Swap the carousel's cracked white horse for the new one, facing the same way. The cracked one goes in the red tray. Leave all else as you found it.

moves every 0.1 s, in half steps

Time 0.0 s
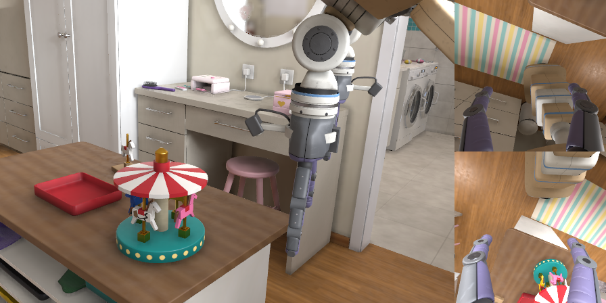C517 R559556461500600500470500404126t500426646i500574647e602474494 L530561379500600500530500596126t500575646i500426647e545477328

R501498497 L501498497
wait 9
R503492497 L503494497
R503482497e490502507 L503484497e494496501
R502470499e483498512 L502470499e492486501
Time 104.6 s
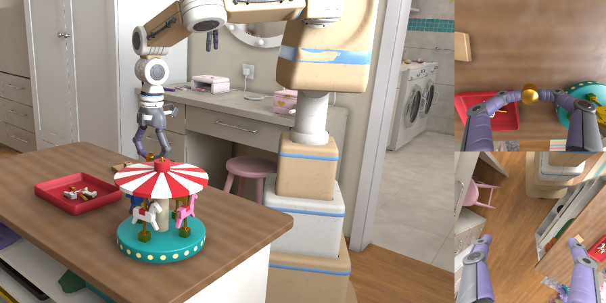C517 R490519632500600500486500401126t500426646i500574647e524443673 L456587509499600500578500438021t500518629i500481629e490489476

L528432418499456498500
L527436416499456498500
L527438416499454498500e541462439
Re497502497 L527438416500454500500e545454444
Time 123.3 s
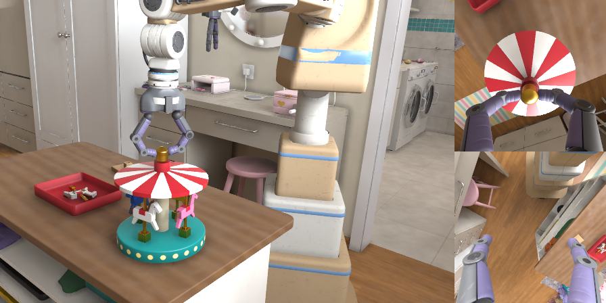C517 R490519632500600500486500401126t500426646i500574647e524443674 L472566455499600500593501538021t500518628i500480629e520480441

L503498501500606500500
L503500501500610500500
L501500502498610501500e495490504
L501500502498610501500
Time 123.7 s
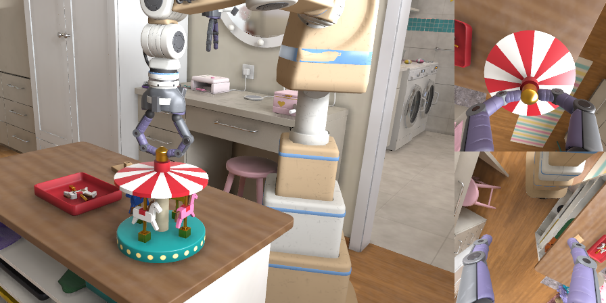C517 R490519632500600500486500401126t500426646i500574647e524443673 L472566455499600500591500459021t500518628i500481629e520479442

L502498504500612500500
L502500504500612500500
L502500504500612500500
L502498504498612501500
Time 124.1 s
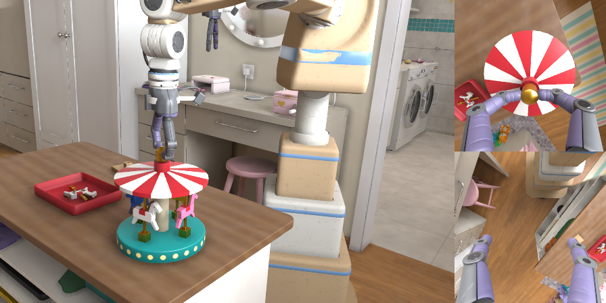C517 R490519632500600500486500401126t500426646i500574647e524444673 L472566455500600500532500405020t500518628i500481629e520478442

L502500506498612501500
L502500506500612500500e493490505
L502500506500612500500
L502500506500614500500
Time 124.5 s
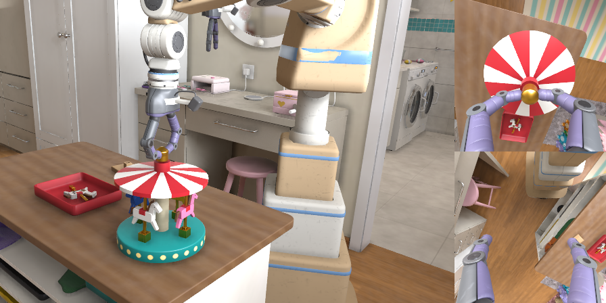C517 R490519632500600500486500401126t500426646i500574647e524443673 L472566455499600500451499413020t500518628i500481629e520477442

L502500506500610500500
L502500506499612498500
L503500507500614500500
L503500507500614500500e493492505
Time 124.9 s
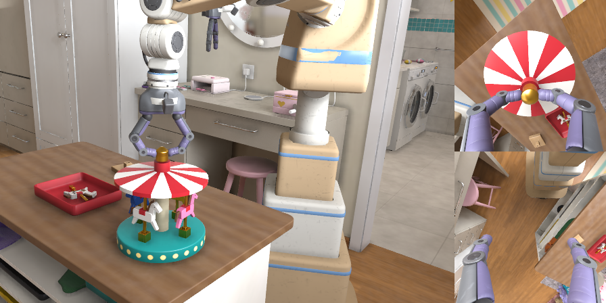C517 R490519632500600500486500401126t500426646i500574647e524443673 L471566455499600500403499477020t500518628i500481629e520477442

L505500507500610500500e495486504
L505500507500612500500e493492505
L505500507499610498500e494502502
L505500507499610498500
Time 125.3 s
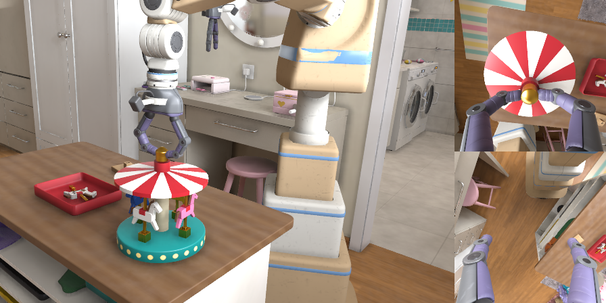C517 R490519632500600500486500401126t500426646i500574647e524443674 L471566455500600500417500556020t500518628i500481629e519475442

L507498506500612500500
L506500504500612500500
L506500504498610501500
L506500504498606501500
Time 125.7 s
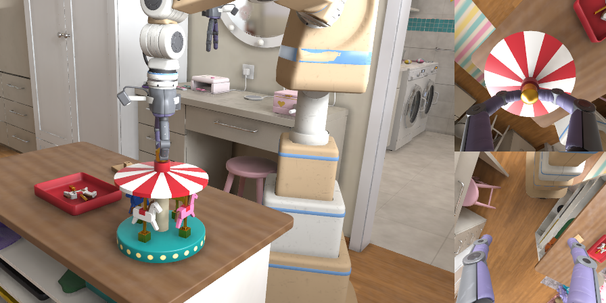C517 R490519632500600500486500401126t500426646i500574647e524443674 L471566455499600500484500599020t500518628i500481629e519475442

L506500504500566500500
hold
L505500502499504498500
hold
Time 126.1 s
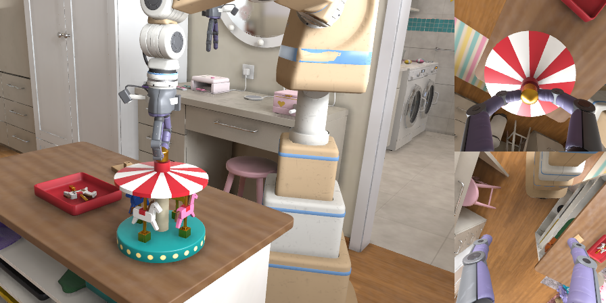C517 R490519632500600500486500401126t500426646i500574647e524443673 L471566455500600500505500600020t500518629i500481629e519475443

hold
L505500502500496500500t500489495i500518491
Lt500496499i500507498
L505500502500494500500t500501500i500499500
